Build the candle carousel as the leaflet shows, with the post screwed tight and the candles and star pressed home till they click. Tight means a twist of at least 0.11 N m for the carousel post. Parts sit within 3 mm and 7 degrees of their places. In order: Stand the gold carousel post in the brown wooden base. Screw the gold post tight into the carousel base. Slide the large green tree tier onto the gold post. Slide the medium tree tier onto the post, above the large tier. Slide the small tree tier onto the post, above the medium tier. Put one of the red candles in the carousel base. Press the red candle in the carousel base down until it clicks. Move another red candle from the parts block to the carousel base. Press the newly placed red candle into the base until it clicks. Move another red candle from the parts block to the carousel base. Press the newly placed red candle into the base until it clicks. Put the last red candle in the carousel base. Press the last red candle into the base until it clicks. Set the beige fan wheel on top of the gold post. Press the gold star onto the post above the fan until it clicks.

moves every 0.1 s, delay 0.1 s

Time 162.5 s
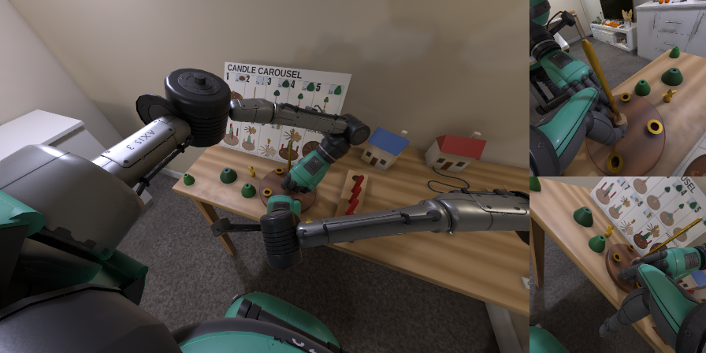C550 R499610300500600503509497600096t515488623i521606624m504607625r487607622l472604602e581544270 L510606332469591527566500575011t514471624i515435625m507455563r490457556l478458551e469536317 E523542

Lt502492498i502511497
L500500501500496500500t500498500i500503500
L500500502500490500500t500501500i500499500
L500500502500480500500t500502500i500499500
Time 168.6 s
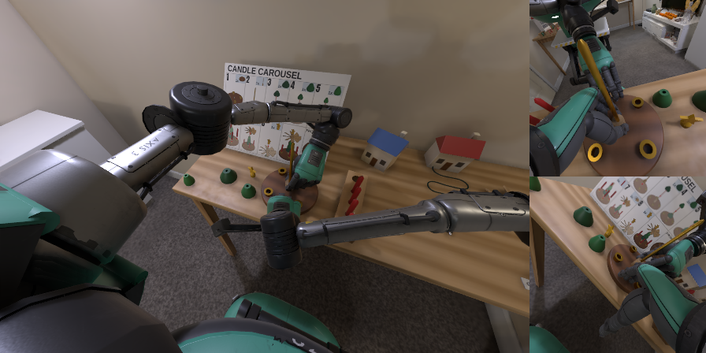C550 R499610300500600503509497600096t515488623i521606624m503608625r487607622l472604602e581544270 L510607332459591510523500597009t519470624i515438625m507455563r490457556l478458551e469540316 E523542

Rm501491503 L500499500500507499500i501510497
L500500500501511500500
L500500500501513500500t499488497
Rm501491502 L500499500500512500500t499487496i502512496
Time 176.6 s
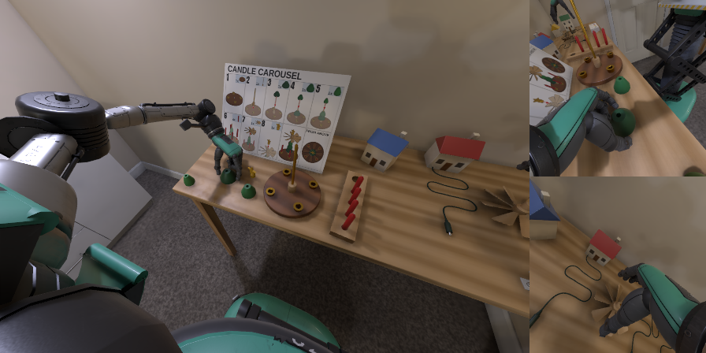C550 R644585310500600500537500593096t515488623i521606624m504607625r487607622l472604602e622533203 L459615349485591461407501537042t516493624i515415625m506457574r490460566l479461559e414538312 E523542

L499502499500500500500
Lt499498500i500503500
L499501499500500500500t499496500i499505500
hold
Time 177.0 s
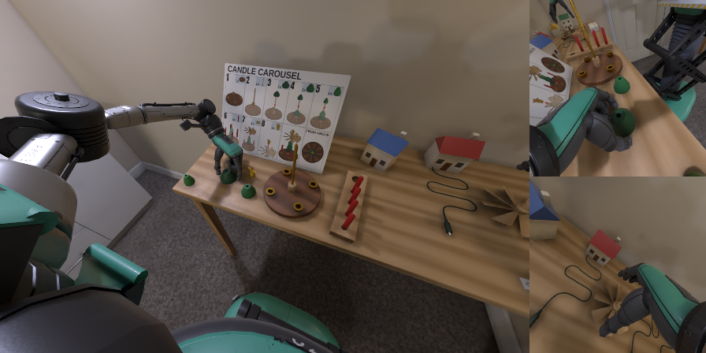C550 R644585310500600500537500593096t515488623i521606624m504607625r487607622l472604602e622533203 L459615349485591462407500537044t516493624i515413625m506456574r490460566l479461560e414538312 E523542

Lt500496500i500505500
Li500505500
Lt499496500
Lt499496500i500505500
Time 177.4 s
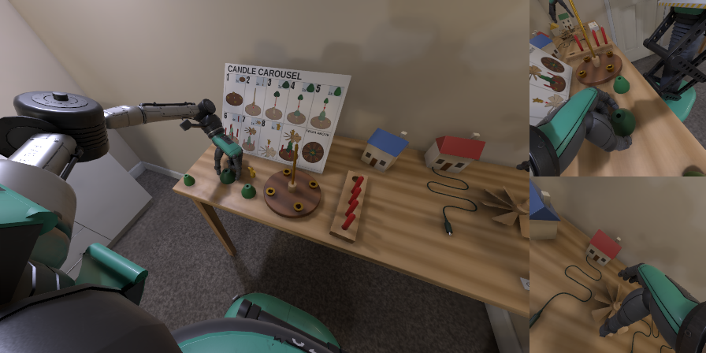C550 R644585310500600500537500593096t515488623i521606624m504607625r487607622l472604602e622533203 L459615349485591462407500537039t516491624i515419625m506456574r490460566l479461560e414538312 E523542

Lt499498500i500502500
Lt500493500i501507499m500500499r500500498l500500498
Lt500487499i501511498m500500497r500500497l501500497
L500500500t500486499i501512498
L500494499t500484499i501512499m500500497r500500497l501499497
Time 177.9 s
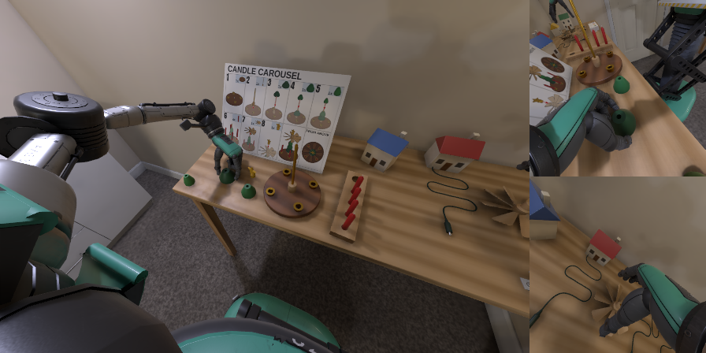C550 R644585310500600500537500593096t515488623i521606624m504607625r487607622l472604602e622533203 L459615349485591462407500537037t516491624i515422625m506456572r490460564l479461558e414538312 E523542

L500487499m500500497r500500497
L499482500i501513499m500500497l501500498
L499482500m500500497r500500497l500500498
L500489500
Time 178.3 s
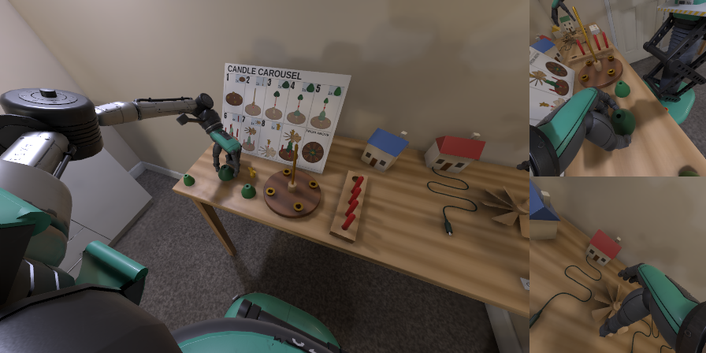C550 R644585310500600500537500593096t515488623i521606624m504607625r487607622l472604602e622533203 L459610349485591462407500537036t515489625i515421626m506456569r490460561l479460555e412537311 E523542

Lt501486499i502514498m500500497r500499497l500500498
hold
Lm500500497r500499498l500499498
L501498499
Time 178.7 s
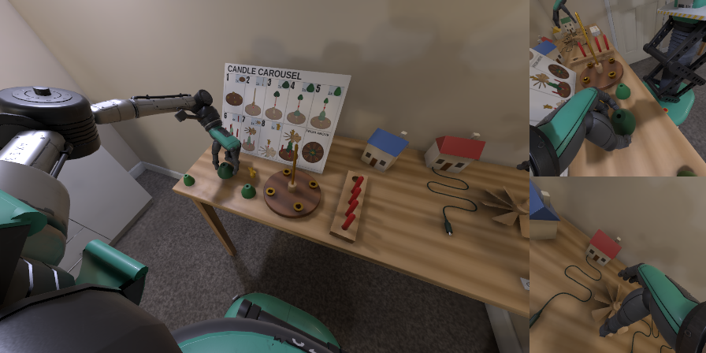C550 R644585310500600500537500593096t515488623i521606624m504607625r487607622l472604602e622533203 L459608349485591462407500537036t515489625i515422626m506456565r490459558l479460553e411536311 E523542

L506488497e498492499
L512475496500499500500m500499498r499499499l500499499e496487498
L518462494500498500500e494485497
Re500496500 L522453492500498500500e494483496
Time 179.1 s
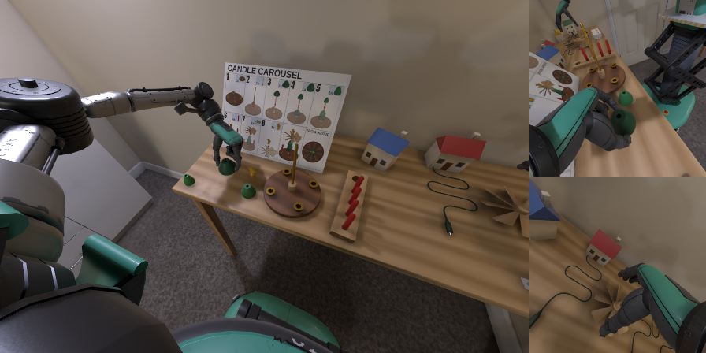C550 R644585309500600500537500593096t515488623i521606624m504607625r487607622l472604602e622532202 L463600348485591462407500536036t515489625i515422626m506456563r490458557l478459551e411533310 E523542

L524450491500498500500e497484498
L524450491499497500500e499483498
L525450491499497500500e502482499
L525450491500498500500
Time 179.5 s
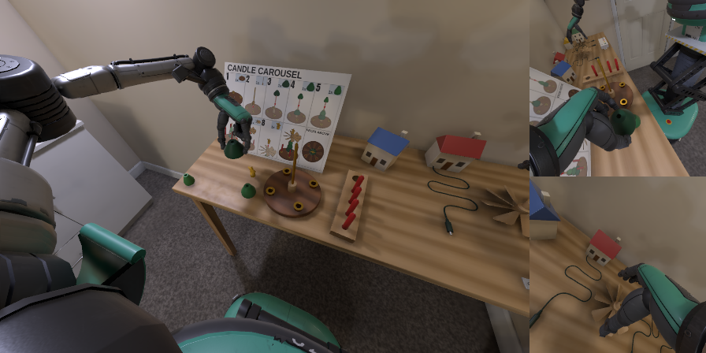C550 R644584309500600500537500593096t515488623i521606624m504607625r487607622l472604602e622531203 L473579344487591461405500533036t515489625i515422626m506455562r490458557l478459551e409525309 E523542

L527451490500498500500
L530455489499497500500
L537464486499496500500e515485504
L544474484500496500500e517485505
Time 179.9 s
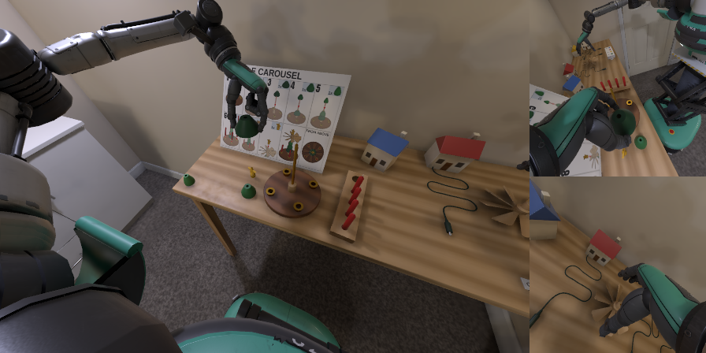C550 R644585310500600500537500593096t515488623i521606624m504607625r487607622l472604602e622531203 L486559340488591460404500529036t515489625i515422626m506455562r490458557l478459551e412519310 E523542

L548486483500496500500e520490507
L548495483499495500500e521495508
L540505486499496499500e517503508
L529511490500497499500e512507507
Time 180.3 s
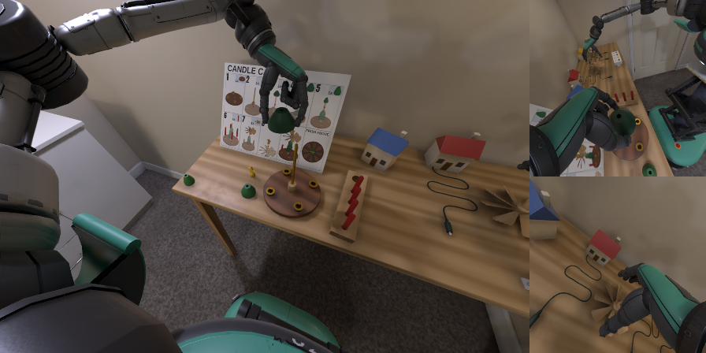C550 R644585310500600500537500593096t515488623i521606624m504607625r487607622l472604602e622532203 L507554333490591459403499523036t515489625i515422626m506455562r490458557l478459551e420514313 E523542

L516517494
L506518498
L501512500
L500504500
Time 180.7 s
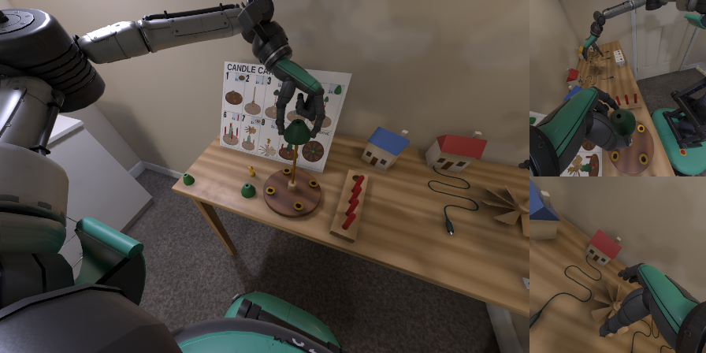C550 R644584309500600500537500593096t515488623i521606624m504607625r487607622l472604602e622531202 L513560331491591459402500521036t515489625i515422626m506455562r490458557l478459551e424516314 E523542

hold
Lt502486499i501513498r500499499
L500501500
L500504500501500500500
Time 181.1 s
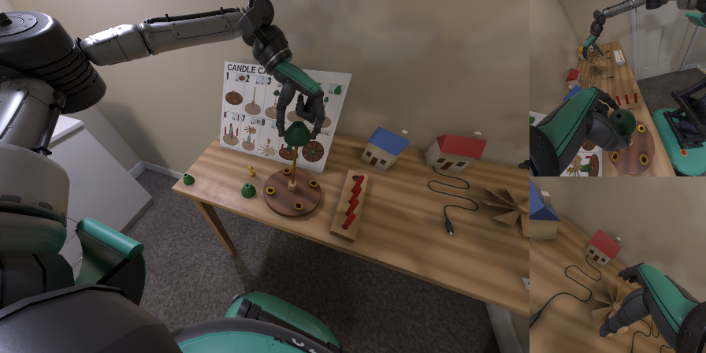C550 R644584309500600500537500593096t515488623i521606624m504607625r487607622l472604602e622531202 L513560331491591459402500521036t516489625i515422626m506455562r490458556l478459551e424517315 E523542

L500507500501500501500
L500509500
L501510500
L500509500
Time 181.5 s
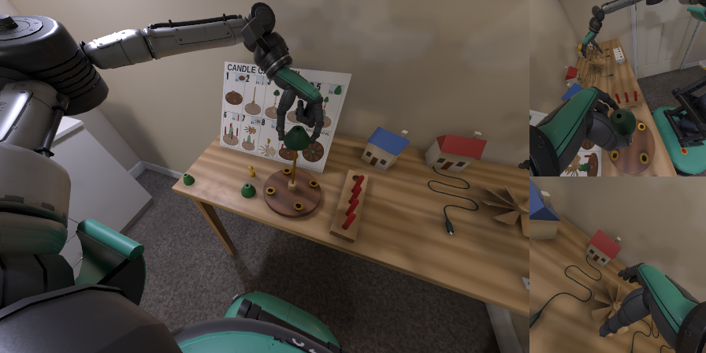C550 R644584309500600500537500593096t515488623i521606624m504607625r487607622l472604602e622531202 L513564331490591460402499521036t517490625i515422625m506455562r490457556l478458551e424518315 E523542

L500510500
L500515500
L500521500
L500526500e500508501
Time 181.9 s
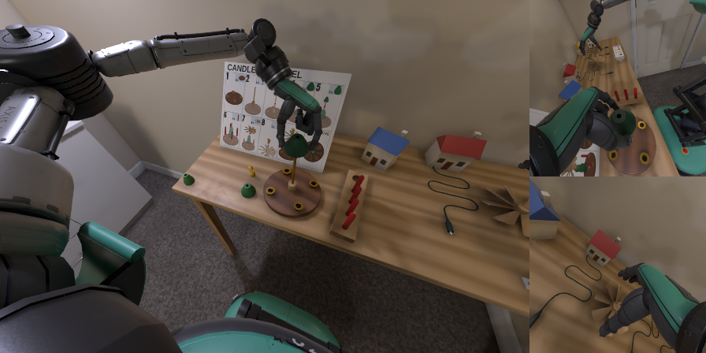C550 R644584309500600500537500593096t515488623i521606624m504607625r487607622l472604602e622531203 L514570331490591460402499521036t517490625i515422625m506455562r490457556l478458551e424520315 E523542

L500528499e499507500
L500529499e501509501
L500529500e503510502
L500529500
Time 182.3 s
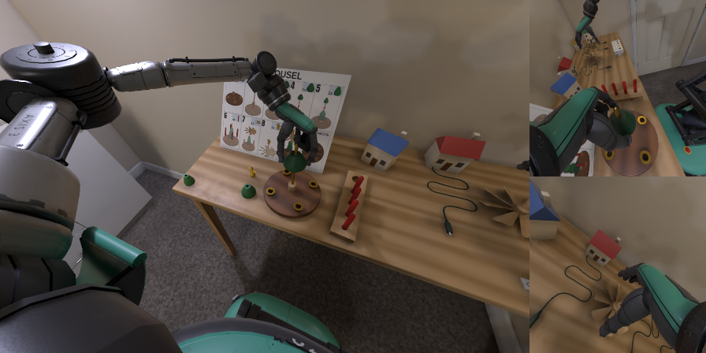C550 R644585310500600500537500593096t515488623i521606624m504607625r487607622l472604602e622532203 L514583331490591460402499521036t517490625i515422625m506455562r490457556l478458551e425524316 E523542

L500529500
L500529500
L500528499
L500524499
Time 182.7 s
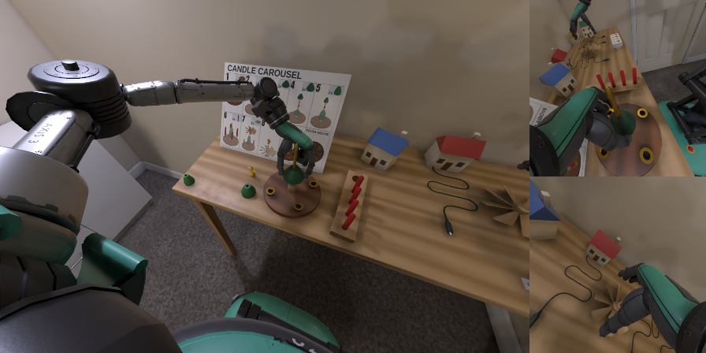C550 R644584309500600500537500593096t515488623i521606624m504607625r487607622l472604602e622531203 L513597331490591460402499521036t517490625i515422625m506455562r490457556l478458551e427531317 E523542

L500519500e504504501
L500511500e503502501
Lt499486498
hold
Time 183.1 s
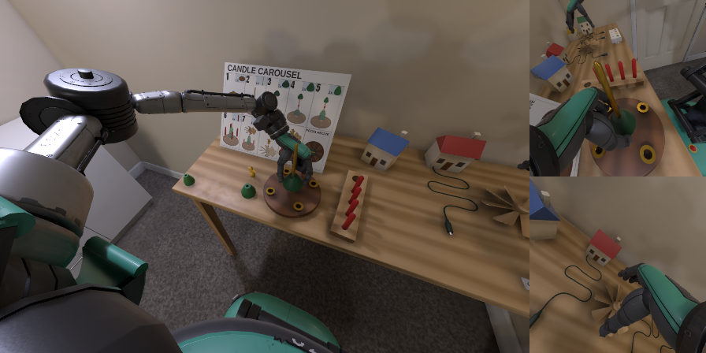C550 R644584309500600500537500593096t515488623i521606624m504607625r487607622l472604602e622531203 L513602331490591460402499521036t517490625i515422625m506455562r490457556l478458551e428533317 E523542

hold
Lt500493500i500507500
L500499501t501500500i500501500
L500498501t501501500i500499500
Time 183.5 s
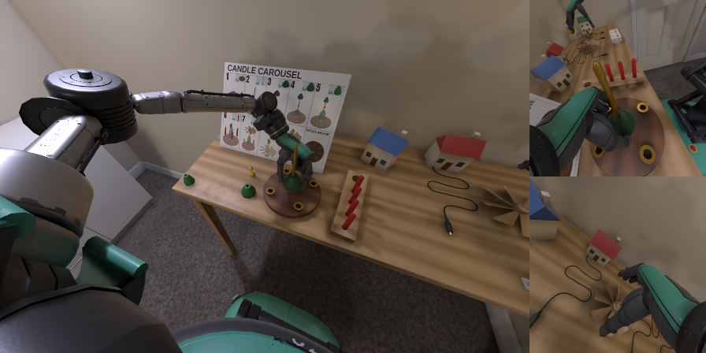C550 R644584309500600500537500593096t515488623i521606624m504607625r487607622l472604602e622531203 L513602331490591460402499521037t516490624i515421626m506455562r490457556l478458551e427533317 E523542

L501497503t501501500i500499499
L503492511t500502500i500498500
L503485519t500503500i500497500
L501479525500503500500t499508500i500490500m500501504r500501504l500500502
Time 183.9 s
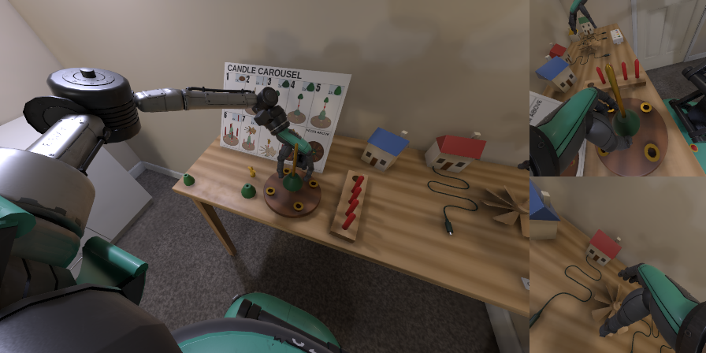C550 R644584309500600500537500593096t515488623i521606624m504607625r487607622l472604602e622531203 L514600334490591460402499521040t517492624i515419625m506455562r490457556l478458551e429533318 E523542

L495475528500507500500t499506500i500490500m500501506l500501503
L481472526500515500500t499503500r500502507l501502506e519492503
L468472520500523500500m500500506e517490502
L462477513500527500500m500500506r500499503l500500503e514492502
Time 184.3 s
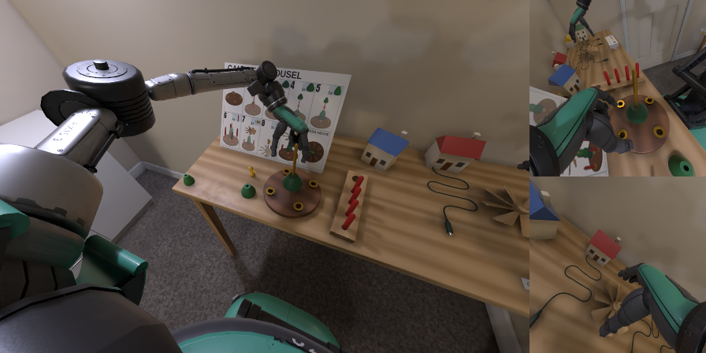C550 R644585310500600500537500593096t515488623i521606624m504607625r487607622l472604602e622532203 L508589346484591462407499537051t516498624i515409625m506456568r490459562l478460556e436531319 E523542

L461485506500529500500m500500505r500500502l500500502
L463496496500529500500m500500503r500500502l500500502
L466508486500529501500r500501502
L469521475500529501500e486502498
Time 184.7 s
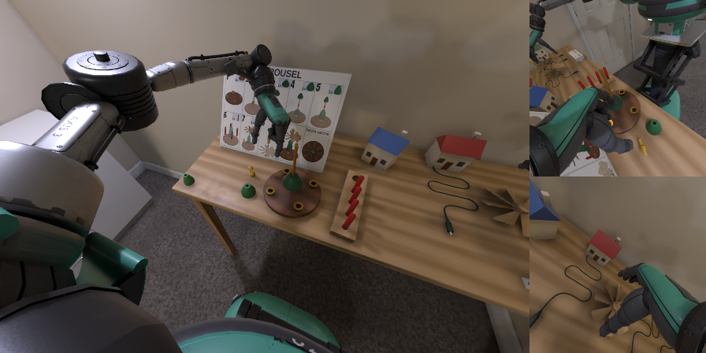C550 R644584309500600500537500593096t515488623i521606624m504607625r487607622l472604602e622531202 L492584347471591472430500572051t515498624i515409625m506456574r490459565l478460559e438528319 E523542

L472530468499527500500e482504497
L476533469499523500500r500500501e483507497
L482533474500519501500e489509498
L489529484500512500500e495508499
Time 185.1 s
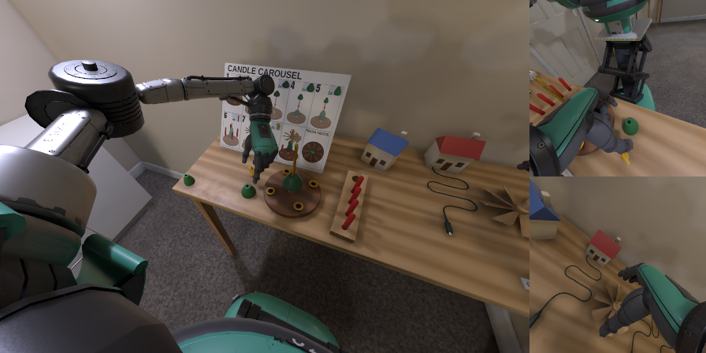C550 R644585310500600500537500593096t515488623i521606624m504607625r487607622l472604602e622531203 L480597335462591484462500592050t515498624i515409625m506456574r490460566l478460559e431531319 E523542

L495524492499505500500
L498514497
hold
hold
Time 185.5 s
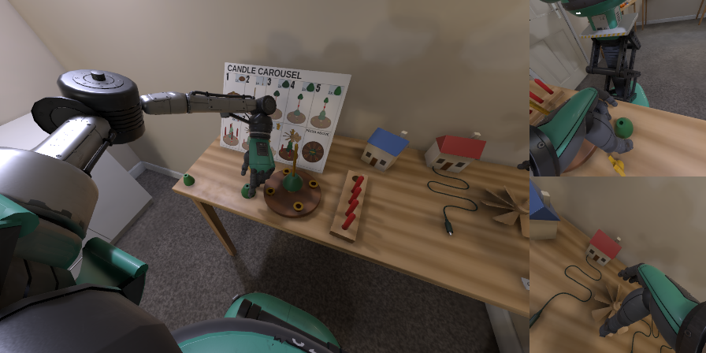C550 R644585309500600500537500593096t515488623i521606624m504607625r487607622l472604602e622531203 L478605332461591486469501595050t515498624i515409625m506456574r490459566l478460559e431534318 E523542

hold
L501505500t500495500i500505500
L501512501
L500514501t499495500i500505500
L500512500t499495500i500505500
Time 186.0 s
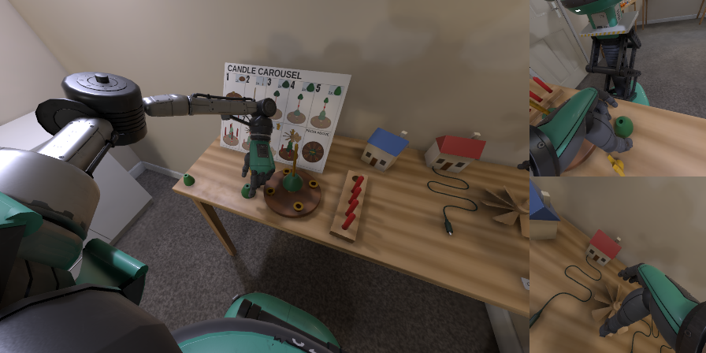C550 R644585310500600500537500593096t515488623i521606624m504607625r487607622l472604602e622531203 L478608332461591486469501595045t515495624i515413625m506456574r490459566l478460559e431535318 E523542

L501510500501501500500t500495500
L500510500t501500500i500501500
L500509499t501495500i501505500m500500499r500500499
L500508500t500499500i500501500m500500501r500501500
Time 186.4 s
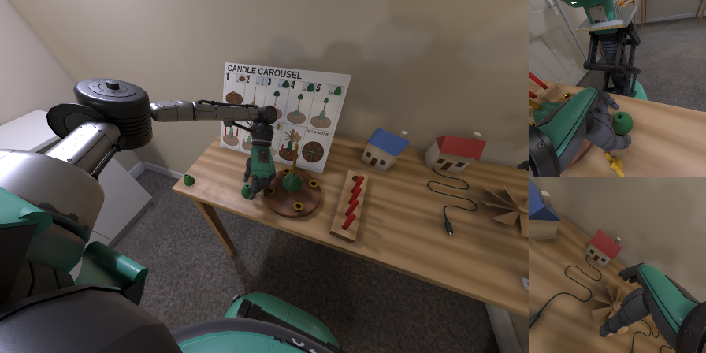C550 R644585310500600500537500593096t515488623i521606624m504607625r487607622l472604602e622531203 L478613332461591487470500595038t515490624i515417625m506456574r490459566l478460559e433538318 E523542

L500505500t500497500i500504500m499500500
Lt499500500i500499500m500500501
hold
Li500498500r500499500
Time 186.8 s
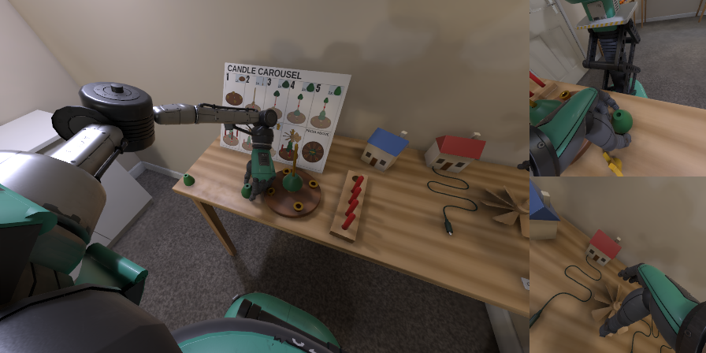C550 R644585310500600500537500593096t515488623i521606624m504607625r487607622l472604602e622531203 L478615332461591488470500595036t516488624i515420625m506456574r490460566l478460559e433539319 E523542

Lt499498500i500503500
Lt499495500i500505500
hold
Li499505500
Lt499495500i500505500
Li500505500
Lt499496500i500506500
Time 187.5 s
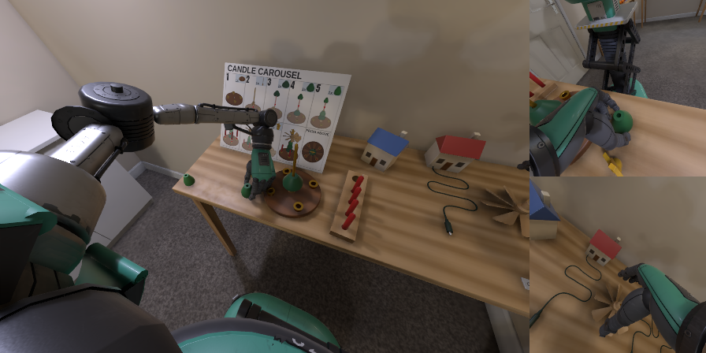C550 R644585310500600500537500593096t515488623i521606624m504607625r487607622l472604602e622531203 L478615332461591488470500595030t516485625i515424626m506456575r490460566l478460559e433539319 E523542

Li500503499m500500499
Lt500492499i501508499m500500498r500500498l501500499
Lt500487498i501512498m500500497r500500497l501500497
L499500500t500486498i501512498m500500497
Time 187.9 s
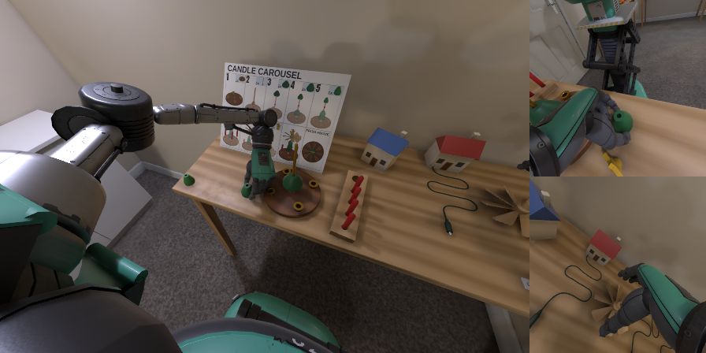C550 R644585310500600500537500593096t515488623i521606624m504607625r487607622l472604602e622531203 L478615332461591488470500595029t516484625i515426625m506456574r490459566l479460559e433539319 E523542

L499494500t500485497i501514497m500500497r500500497
L500487500m500500497r500500497l500500498
L500482500t501486498m500500497l500500498e496490500
L500482499m500500497r500500497l500499498e496489500
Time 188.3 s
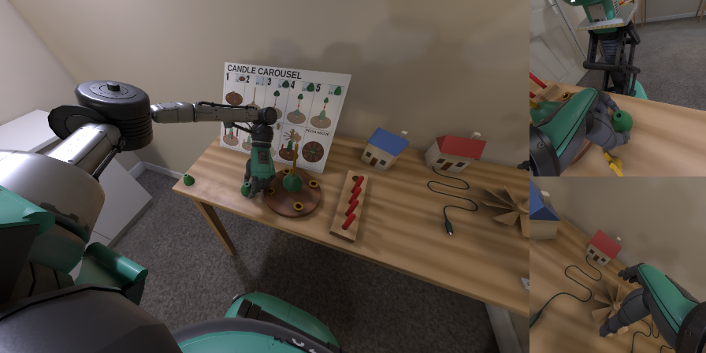C550 R644585309500600500537500593096t515488623i521606624m504607625r487607622l472604602e622531203 L478612332461591487470500595027t515483624i515426625m506456570r490460562l479460556e432538318 E523542

L500489499
Lm500500497r500499497l500499498
hold
Lm500500497r500499498l500499498
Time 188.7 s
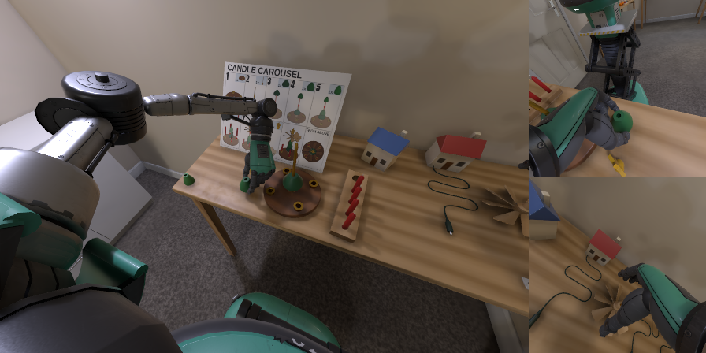C550 R644584309500600500537500593096t515488623i521606624m504607625r487607622l472604602e622531203 L478607332461591487470500595027t515483624i515426625m506456567r490460559l479459554e431535318 E523542

L500498500500499500500
L504486500500496500500
L509471500500494500500m500499499r499499499l500500499
L513457500500491500500e497482499
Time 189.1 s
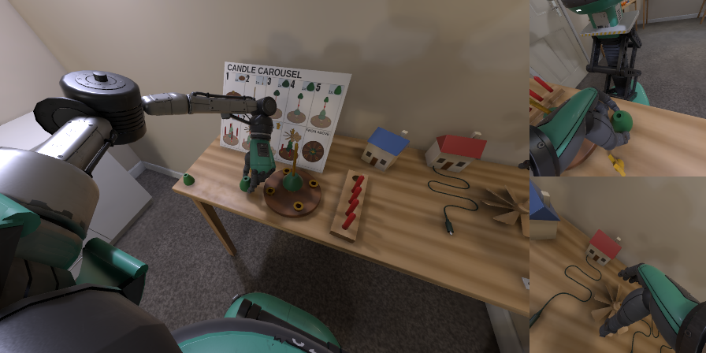C550 R644584309500600500537500593096t515488623i521606624m504607625r487607622l472604602e622531202 L479605332461591486467500594027t515483624i515426625m506456564r490459557l478458552e431534318 E523542

L516448499500488500500
L517444499500487500500
L517444499500487500500e498480498
L518444500500486500500e501478498
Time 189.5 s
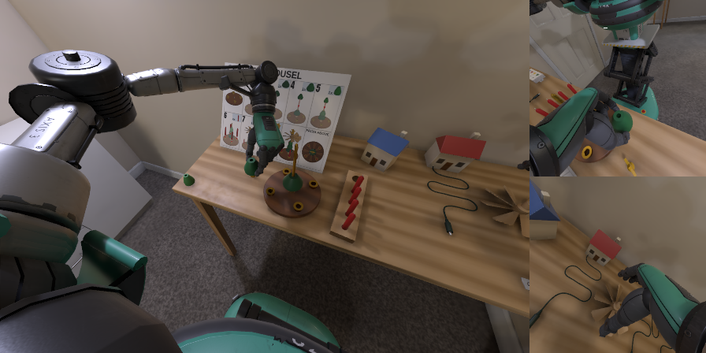C550 R644585310500600500537500593096t515488623i521606624m504607625r487607622l472604602e622531203 L486584332464591481452500588028t515483624i515426625m506455563r490458556l478458551e429526318 E523542

L519445500499486500500e504479498
L523450499499483500500
L528459499500478500500
L532474499500475500500
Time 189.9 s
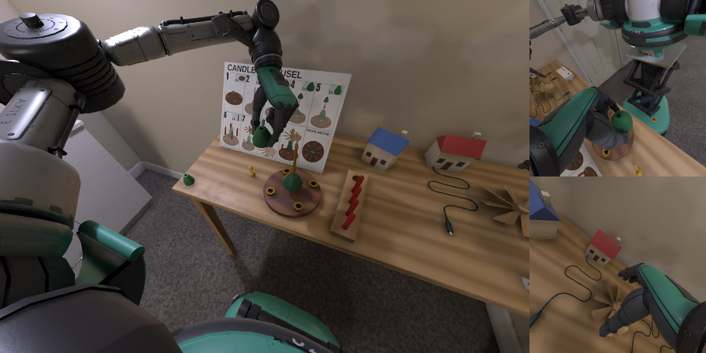C550 R644584309500600500537500593096t515488623i521606624m504607625r487607622l472604602e622531203 L495560332469591473433500575028t515483624i515426625m506455563r490458556l478458551e430517317 E523542

L534489499500475500500
L529502499500478500500
L522510500500483500500
L513517500500490500500
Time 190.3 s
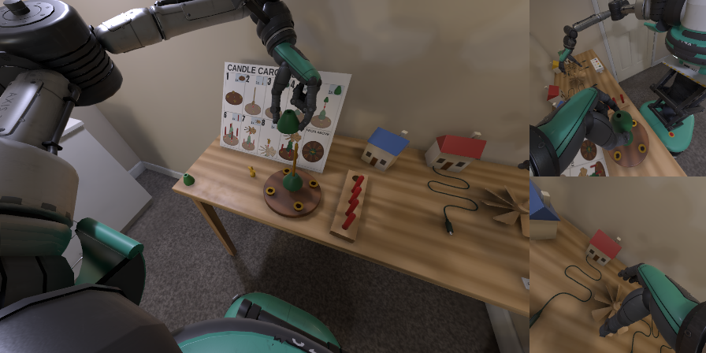C550 R644584309500600500537500593096t515488623i521606624m504607625r487607622l472604602e622531203 L510553331480591464412499547028t515483624i515426625m506455563r490458556l478458551e431515316 E523542

L506520500500495500500
L501514500
hold
hold
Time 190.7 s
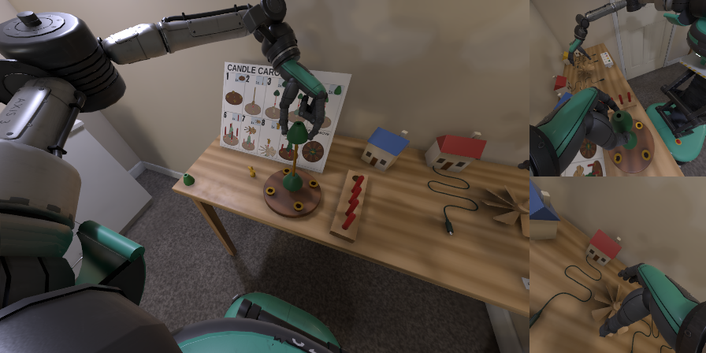C550 R644584309500600500537500593096t515488623i521606624m504607625r487607622l472604602e622531202 L513560331483591462407499537028t515483624i515426625m506455563r490458556l478458551e430518317 E523542

hold
L500504499501500500500
L500509499
L500510500
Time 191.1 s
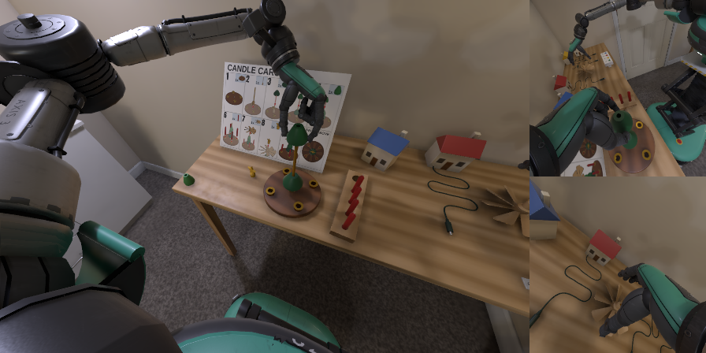C550 R644584309500600500537500593096t515488623i521606624m504607625r487607622l472604602e622531203 L513562331484591462407499537028t515483624i515426625m506455563r490458556l478458551e430518317 E523542

L500510500
L500511500
L500513500
L500519500
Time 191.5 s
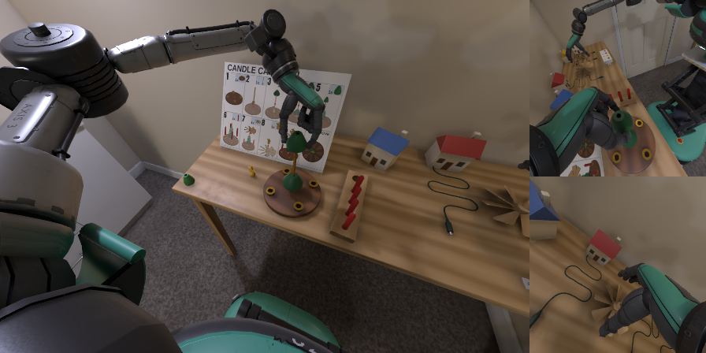C550 R644584309500600500537500593096t515488623i521606624m504607625r487607622l472604602e622531202 L513567331484591462407499537028t515483624i515426625m506455563r490458556l478458551e430520317 E523542

L500527500
L500531500
L500531500
L500531500e502510501
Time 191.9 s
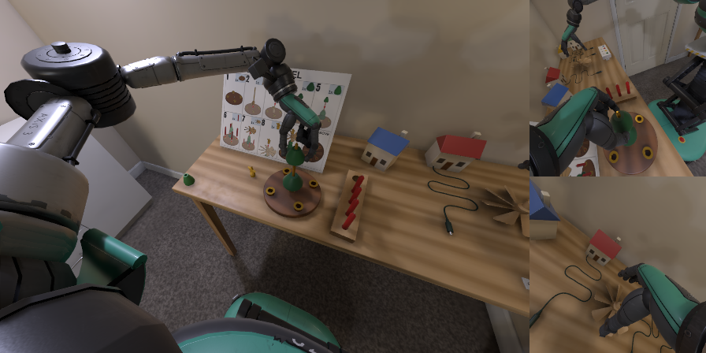C550 R644584309500600500537500593096t515488623i521606624m504607625r487607622l472604602e622531202 L513579331483591462407499538028t515483624i515426625m506455563r490458556l478458551e430525318 E523542

L500531500e503510501
L501527500e503510501
L500522500e503509501
L500512500
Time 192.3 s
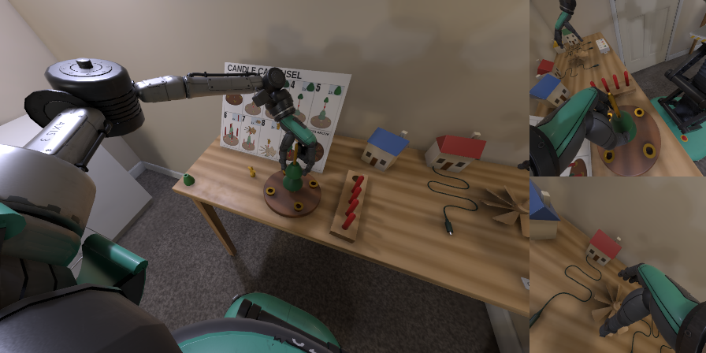C550 R644584309500600500537500593096t515488623i521606624m504607625r487607622l472604602e622531203 L513591331483591462407499538028t516483624i515427625m506455563r490458556l478458551e431530318 E523542

hold
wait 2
L500500501t501489499i501510499r500499499
L500499501t500496500i500503500r500499500
L501499501t500501500i500499500r500501500
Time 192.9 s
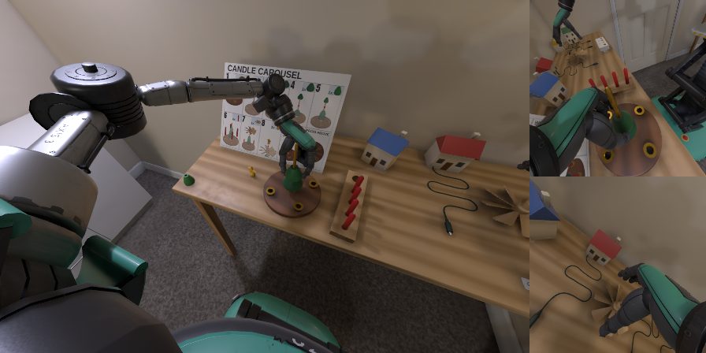C550 R644585310500600500537500593096t515488623i521606624m504607625r487607622l472604602e622531203 L513594331483591463407499538028t516484624i515427625m506455563r490458556l478458551e432531318 E523542

L502498503r500501500
L505491511t500502500i500498500
L507484520t500502500i500498500
L502482526t500505500i500493500m500501502r500500502l500501501
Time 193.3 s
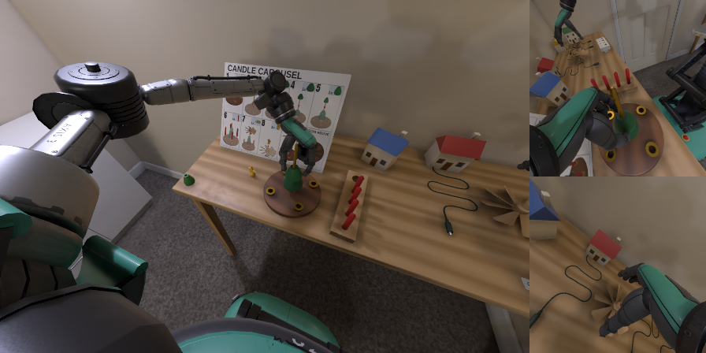C550 R644584309500600500537500593096t515488623i521606624m504607625r487607622l472604602e622531203 L515592333484591463407499538030t516485625i515425625m506455563r490458556l478458551e434531319 E523542

L492485529500499500500t499507500i500491500m500501506l500501504
L472494527500498500500t499505500m500502507r500501506l500501503e494498499
L454503523500497500500m500501507r500501504l501501505e477499496
L444507521500497500500m500500505l501500503e471502495
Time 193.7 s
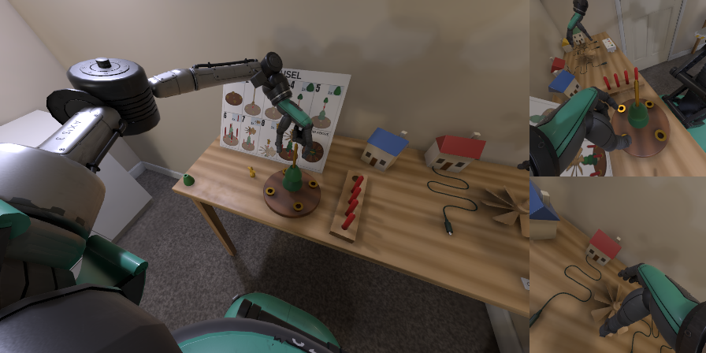C550 R644585310500600500537500593096t515488623i521606624m504607625r487607622l472604602e622531203 L510586345484591462407499536040t515491625i515416625m506457568r490459559l478459554e436530319 E523542

L441509519500497500500m500499504r500500502l500500503e471503494
L441509517500497500500r500500502l500500502
L441508513500497500500r500500502
L439509507500497500500r500500502
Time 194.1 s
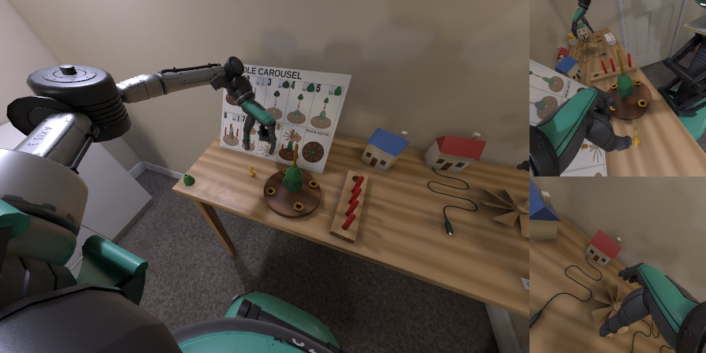C550 R644585310500600500537500593096t515488623i521606624m504607625r487607622l472604602e622532203 L482591354487591462405499531042t515492625i515415625m506456574r490459563l478460558e420532315 E523542

L439509501500497500500r500500502l501500501e467501485
L439509496500497500500r500500502e466498481
L440508491500497500500
L440508487500497500500l500501501
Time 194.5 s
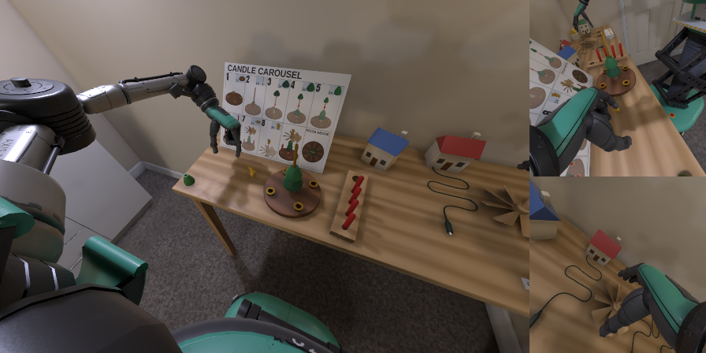C550 R644585309500600500537500593096t515488623i521606624m504607625r487607622l472604602e622531203 L459594354489592461404500526042t515492625i515415625m506456574r490460565l479460559e409532309 E523542

L441509485500498500500
L446510485499498500500
L455512487499498500500
L471517492
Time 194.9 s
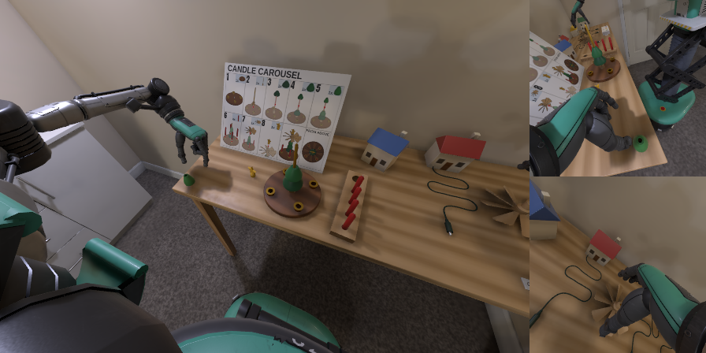C550 R644584310500600500537500593096t515488623i521606624m504607625r487607622l472604602e622531203 L433598348492591460403501523042t515492625i515415625m506456574r490460566l478461560e395534299 E523542

L486520496500499500500
L495513499
L499504500
hold
